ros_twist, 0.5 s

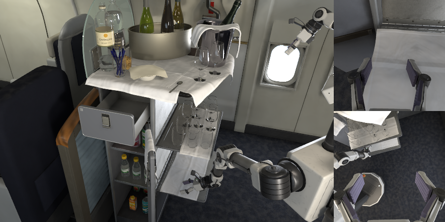R 551 -262 1276, 37 35 -86, 55 -83 -10, 96. L 633 264 455, 57 62 -54, 73 -69 -2, 68. Camera -370 947 1804, 73 -41 -55, -47 -88 2

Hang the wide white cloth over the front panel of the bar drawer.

right_twist: {linear: {x: 0.000, y: 0.000, z: 0.000}, angular: {x: 0.00, y: 0.00, z: 0.00}}
right_gripper: {position: 0.096}
left_twist: {linear: {x: 0.030, y: -0.002, z: -0.033}, angular: {x: -0.02, y: 0.00, z: 0.01}}
left_gripper: {position: 0.068}
